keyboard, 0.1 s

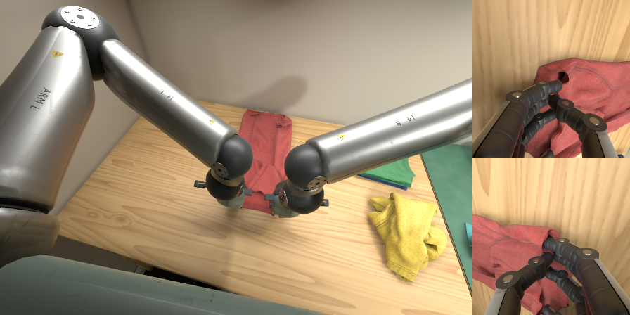R 130 565 272, 2 93 37, -5 37 -93, 0, tips 0 -6 145, 23 -3 145, 0 10 149, -23 -5 144. L -4 564 298, 8 92 37, 22 -38 90, 0, tips 0 5 144, 23 5 144, 0 -7 149, -23 2 145. Base. Head 10 52. Camera 601, 0 79 61, 100 0 0

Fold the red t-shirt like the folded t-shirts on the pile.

L> s1 thumb 0 9 4 index 0 -9 2 middle 0 -9 2 ring 0 -6 2
